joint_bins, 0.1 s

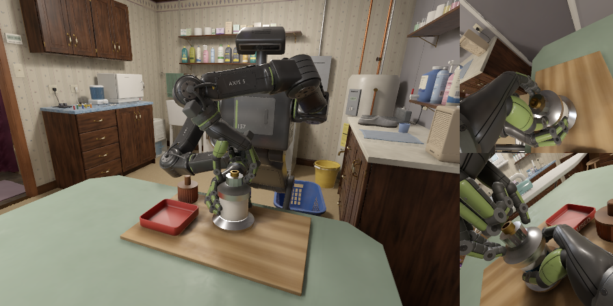R joints 48 9 -75 110 -19 -93 147, 509 75 51, 68 60 -42, 67 -75 0, 63, tips 16 9 124, 25 86 125, 7 87 125, -10 43 56, -22 41 51. L joints 112 -3 -119 56 114 -116 162, 511 76 130, 1 2 -100, 40 -92 -1, 51, tips 15 -14 124, 24 -80 125, 7 -80 125, -10 -40 66, -22 -40 59. Torso joints 315. Base. Camera 1017 256 355, -89 -34 -29, -36 93 2

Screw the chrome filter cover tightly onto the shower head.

128 128 128 128 128 128 128 128 128 128 128 128 128 128 128 128 128 128 128 128 128 128 128 128 128 128 128 128 128 128 121 128 125 128 128 131 128 128 131 128 128 128 128 128 128 128 128 128 128 128
